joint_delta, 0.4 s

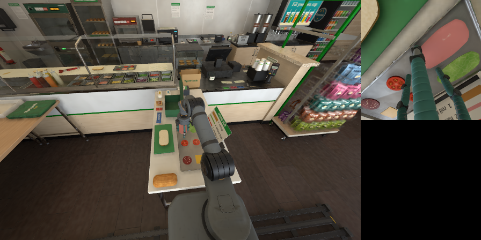R joints 2 -10 69 64 -15 55 -97, 686 60 23, 0 0 -100, 100 1 0, 85. Torso joints 846. Camera 21 160 843, 70 -8 -71, -11 -99 0

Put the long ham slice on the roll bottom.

R499502515491503492501500
